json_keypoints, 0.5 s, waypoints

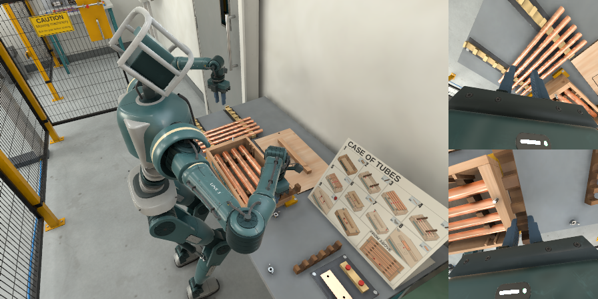R 317 -332 134, -1 0 -100, 0 -100 0, 19. L 399 303 189, 1 2 -100, 46 -89 -1, 32. Base. Camera -55 -860 941, 27 70 -66, 90 -42 -8
{"right": {"points": [318.5, -331.6, 254.4, 317.2, -312.4, 134.3, 317.1, -351.9, 134.5]}, "left": {"points": [398.1, 300.9, 309.0, 411.0, 279.8, 188.6, 387.0, 326.4, 189.3]}, "base": [0.0, 0.0, 0.000]}

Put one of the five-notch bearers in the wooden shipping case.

{"right": {"points": [312.0, -208.3, 242.8, 311.6, -192.9, 122.9, 311.5, -222.5, 122.8]}, "base": [0.1, 0.0, 0.000]}
